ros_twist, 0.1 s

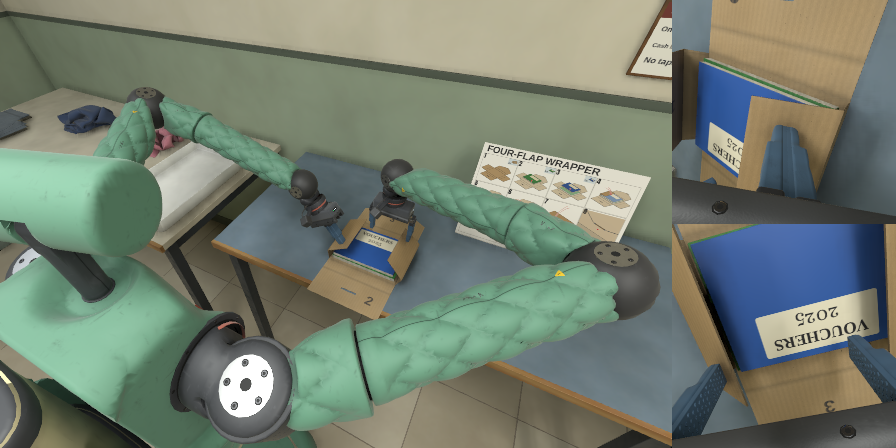R 684 -240 85, 0 2 -100, 6 100 2, 108. L 602 -109 67, -3 -57 -82, 4 82 -57, 0. Base. Camera -29 -444 830, 63 35 -70, 45 -89 -4

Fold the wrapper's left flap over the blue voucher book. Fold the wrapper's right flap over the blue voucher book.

right_twist: {linear: {x: 0.006, y: 0.058, z: -0.015}, angular: {x: -0.03, y: -0.01, z: 0.00}}
right_gripper: {position: 0.108}
left_twist: {linear: {x: 0.001, y: -0.032, z: -0.052}, angular: {x: -0.15, y: 0.04, z: 0.00}}
left_gripper: {position: 0.000}
cmd_vel: {linear: {x: 0.000, y: 0.000}, angular: {z: 0.00}}
